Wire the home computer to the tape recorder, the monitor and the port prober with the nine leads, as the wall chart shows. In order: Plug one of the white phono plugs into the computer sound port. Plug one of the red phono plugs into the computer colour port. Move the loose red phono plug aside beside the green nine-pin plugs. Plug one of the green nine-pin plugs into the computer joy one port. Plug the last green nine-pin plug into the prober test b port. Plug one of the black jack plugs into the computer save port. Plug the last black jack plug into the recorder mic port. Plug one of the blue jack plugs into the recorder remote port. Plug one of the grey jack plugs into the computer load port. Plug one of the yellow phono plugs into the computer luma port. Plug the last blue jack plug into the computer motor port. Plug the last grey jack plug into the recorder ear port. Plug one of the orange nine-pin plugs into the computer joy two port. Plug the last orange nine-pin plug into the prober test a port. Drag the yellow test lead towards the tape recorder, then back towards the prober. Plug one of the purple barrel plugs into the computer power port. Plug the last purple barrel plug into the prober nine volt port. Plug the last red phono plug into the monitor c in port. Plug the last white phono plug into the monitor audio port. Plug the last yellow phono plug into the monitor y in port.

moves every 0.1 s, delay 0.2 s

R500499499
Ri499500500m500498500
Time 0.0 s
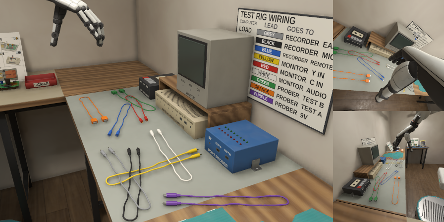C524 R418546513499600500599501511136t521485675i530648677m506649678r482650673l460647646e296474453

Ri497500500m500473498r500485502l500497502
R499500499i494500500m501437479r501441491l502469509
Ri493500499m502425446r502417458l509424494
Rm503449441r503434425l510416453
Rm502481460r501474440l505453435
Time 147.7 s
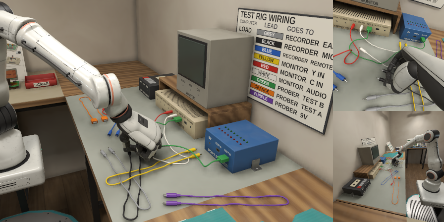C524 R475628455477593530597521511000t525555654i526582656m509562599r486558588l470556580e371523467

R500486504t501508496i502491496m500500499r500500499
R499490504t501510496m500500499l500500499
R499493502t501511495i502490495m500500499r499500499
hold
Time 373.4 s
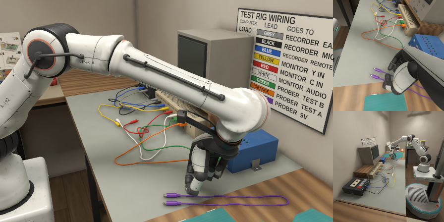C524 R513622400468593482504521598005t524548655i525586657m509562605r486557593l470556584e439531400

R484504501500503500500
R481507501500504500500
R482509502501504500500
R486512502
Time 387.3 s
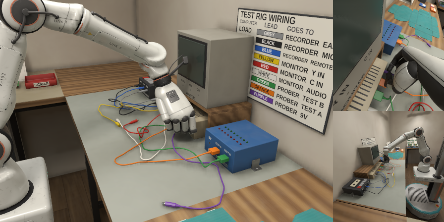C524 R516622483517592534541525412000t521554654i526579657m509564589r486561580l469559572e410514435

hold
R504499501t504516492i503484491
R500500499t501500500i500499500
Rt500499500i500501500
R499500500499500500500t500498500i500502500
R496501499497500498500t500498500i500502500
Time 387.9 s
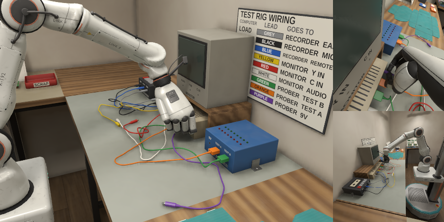C524 R516622483518592534541525412000t521554654i526579657m509564589r486561580l469559572e409513435

R493501497494501496500t500497500i500503500
R490501497493501496500t499496500i499503500
R490501498493501496500t499496500
R490502497492501495500t499496501i500501500
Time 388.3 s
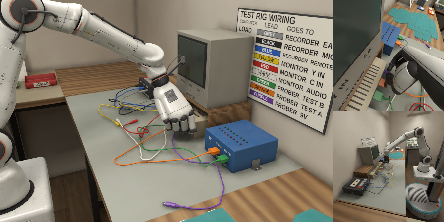C524 R515622482522593529541518411000t522552654i526582657m509564589r486561580l469559572e407513436

R491501497493501495500t501499501i500501500m500499504r500499502l500499502
R494500498496501497500t502501501m500499508r500500505l501496504
Rt503502500m500499508r500499506l500498507
Ri500500499m500501506r501495506l500499504
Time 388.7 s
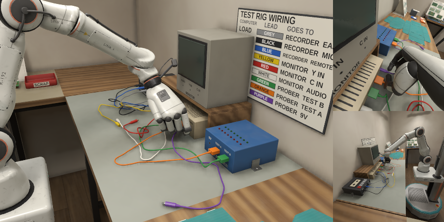C524 R512623481528594519541506409005t521548654i525584657m509563592r486560581l469558573e406513437

Rm500500503r500496506l501500502
Rt501500500m500500503r500499507l501500502
Rm499500503l501500502
R499498499t501498500i500501500m499500503l501500502
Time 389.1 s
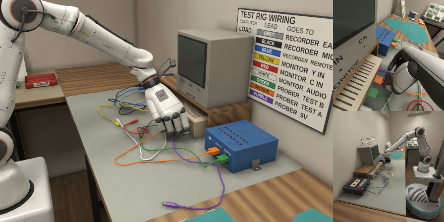C524 R512623481528594519541506409003t524549654i525585656m509563599r486556590l469556579e406513438

R497491497t500498500m500500503l500500502
R495483493500498500500l500500503
R494479483500491500500m500500502
R496480472499483499500m500499502l501500502
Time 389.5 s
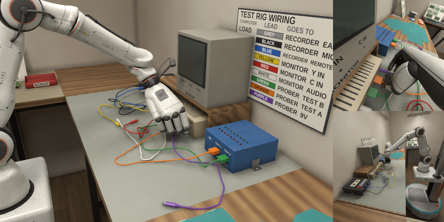C524 R511620480528594519541506409005t524548655i525586657m509563603r486557594l469556582e404512436

R499484464499477499500
R501489463500473499500
R501493464500474499500
R501495466500476499500
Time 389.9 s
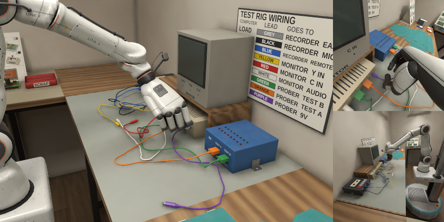C524 R510613469523594525564505424005t524547654i525586657m509562605r486557594l470556584e391507422

R501496473500481499500
R502497478499485499500
R502498483499488499500
R502498485500489500500
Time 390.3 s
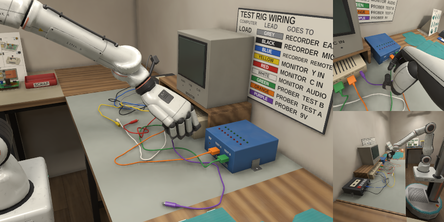C524 R510611456514594532586504449005t524547654i525586657m509562605r486557594l470556584e383506416

R500498487500491500500
R501498487499492499500
R501499488499492499500
R501500489500493500500
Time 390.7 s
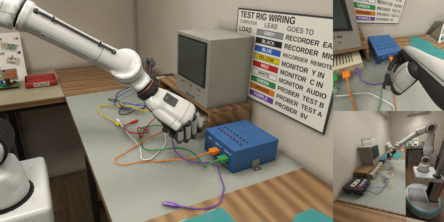C524 R510611450509594533593504464005t524547654i525586657m509562605r486557594l470556584e381506415

R500499490500493500500
R500499490500493500500
R501499490500493500500
R501500490500492500500
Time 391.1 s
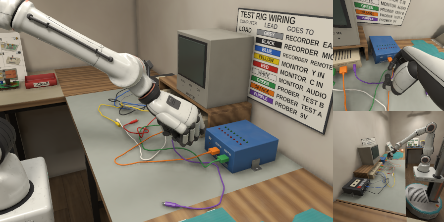C524 R511611446506594534597503474005t524547654i525586657m509562605r486557594l470556584e382506415

R501500489500492500500
R501499488500492499500
R501499488500491499500
R500499487500489500500
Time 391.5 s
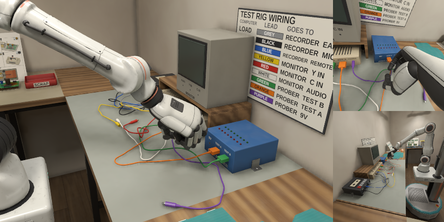C524 R511611441502594534599503486005t524547654i525586657m509562605r486557594l470556584e384506415

R501500484500488500500
R502500482500487499500
R502500481499485499500
R502500479499483500500
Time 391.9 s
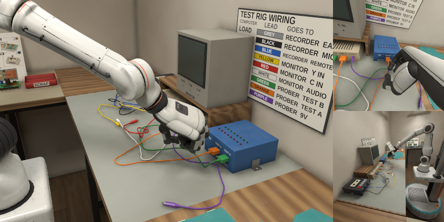C524 R511611436498594534600503500005t524547654i525586657m509562605r486557594l470556584e387506414

R502501475500480500500
R502502472500478500500
R503503469500476500500
R503504466500474500500
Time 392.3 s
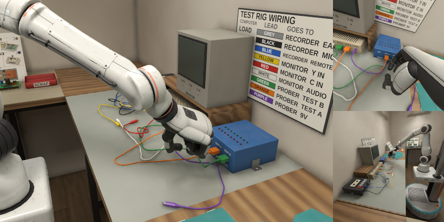C524 R512611426489594532596501529005t524547654i525586657m509562605r486557594l470556584e399508410

R503505464500471500500
R503505462500469500500
R503507462499469500500
R502508463499470500500
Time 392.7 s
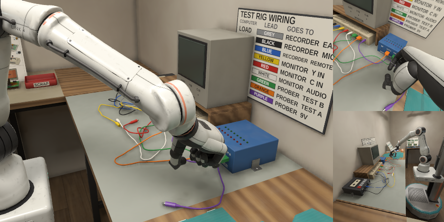C524 R513612411479595525576500565005t524547654i525586657m509562605r486557594l470556584e417515400

R501510466499471501500
R499511470499474501500
R497513479499480501500
R496514487499486501500
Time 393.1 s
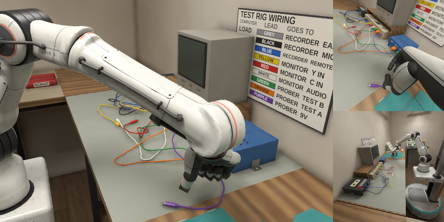C524 R514616395472595513542499591005t524547654i525586657m509562605r486557594l470556584e433527391

R495514495499492501500
R494512499
R495506501
hold
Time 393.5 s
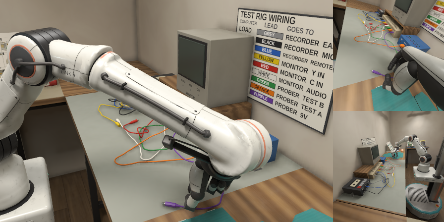C524 R512622389470595508525500597005t524547654i525586657m509562605r486557594l470556584e437532390

R499499501
hold
hold
hold
hold
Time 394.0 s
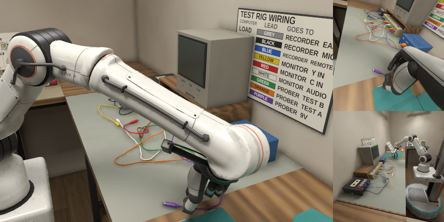C524 R512623390470595507525500597005t524547654i525586657m509562605r486557594l470556584e437532390

hold
R498499501
hold
R499499501
hold
R498499501
R492501502
R486503504500499500500
R481505505
